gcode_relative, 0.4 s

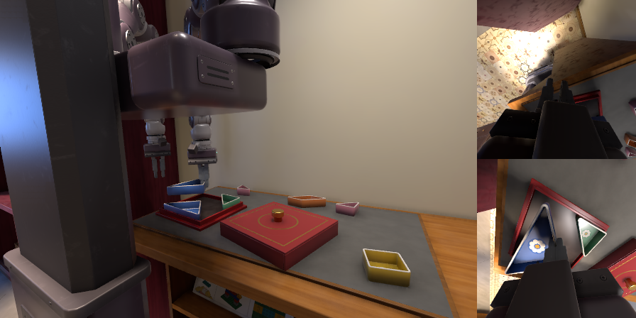R 318 136 98, 0 -2 -100, 55 -84 2, 3. L 304 358 116, 0 0 -100, 81 -58 0, 16. Base. Camera -289 -400 300, 83 53 -15, 54 -84 -4

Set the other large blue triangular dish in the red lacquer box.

T1 G91 G1 X0.4 Y16.8 Z-17.0 A0.0 B0.0 C5.0 S0.0
